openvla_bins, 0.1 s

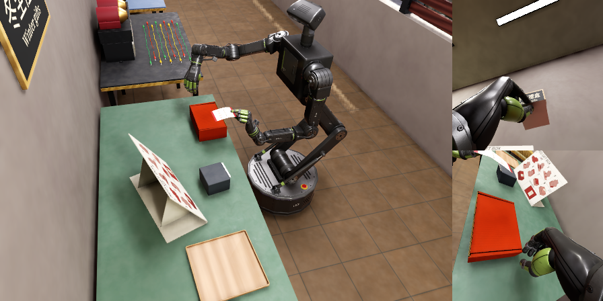R -176 -347 1885, -3 74 67, -31 63 -71, 13, tips 15 33 124, 21 61 125, 4 61 125, -12 62 121, -27 64 110. L 32 -193 1673, -94 -28 -20, -34 58 74, 0, tips 15 -42 123, 17 -52 125, 6 -46 63, -10 -43 56, -22 -42 51. Base. Camera 1198, 3 -73 -68

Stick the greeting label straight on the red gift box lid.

128 128 128 128 128 128 35 128 128 128 128 128 128 128 128 128 128 128 128 128 128 128 117 119 139 129 139 120 0 128 128 128 128 128 128 128 128 128 128 128 128 128 128 128 128 128 128
